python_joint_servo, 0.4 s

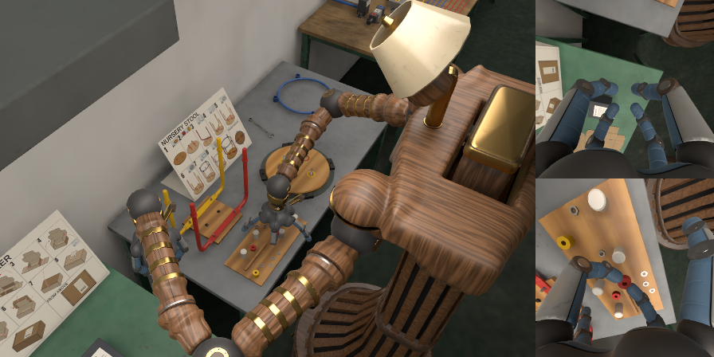R joints 28 63 -113 116 55 -84 -17, 440 23 63, 1 0 -100, -38 92 0, 17, tips 0 -18 162, 124 0 172, 0 19 162, -125 0 173. L joints 83 87 -83 118 91 -97 95, 539 485 389, 0 0 -100, -50 -87 0, 39, tips 0 30 179, 30 0 179, 0 -29 179, -29 0 179. Torso joints 378. Base. Camera -85 923 1579, 35 -56 -75, -84 -54 1
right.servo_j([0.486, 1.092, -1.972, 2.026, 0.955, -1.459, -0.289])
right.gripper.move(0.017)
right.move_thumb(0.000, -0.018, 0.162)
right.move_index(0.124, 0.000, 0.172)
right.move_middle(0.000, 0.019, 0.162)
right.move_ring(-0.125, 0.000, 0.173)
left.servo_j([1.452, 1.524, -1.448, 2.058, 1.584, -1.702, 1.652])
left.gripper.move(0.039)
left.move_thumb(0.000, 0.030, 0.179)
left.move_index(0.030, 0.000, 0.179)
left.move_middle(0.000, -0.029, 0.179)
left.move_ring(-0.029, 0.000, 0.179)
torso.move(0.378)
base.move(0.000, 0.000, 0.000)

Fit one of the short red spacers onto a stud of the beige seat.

right.servo_j([0.731, 1.163, -2.058, 2.146, 0.956, -1.424, -0.349])
right.gripper.move(0.002)
right.move_thumb(0.000, -0.012, 0.158)
right.move_index(0.116, 0.000, 0.176)
right.move_middle(0.000, 0.009, 0.155)
right.move_ring(-0.119, 0.000, 0.176)
left.servo_j([1.453, 1.525, -1.448, 2.058, 1.584, -1.702, 1.651])
left.gripper.move(0.040)
left.move_thumb(0.000, 0.029, 0.179)
left.move_middle(0.000, -0.030, 0.179)
left.move_ring(-0.030, 0.000, 0.179)
